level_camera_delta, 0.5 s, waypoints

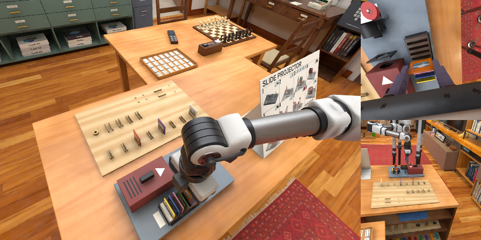R 60 468 174, 0 100 0, 57 0 -82, 49. Base. Camera 578, 7 75 66, 100 -9 0

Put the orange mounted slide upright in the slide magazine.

R501511500500500500495 B500500500
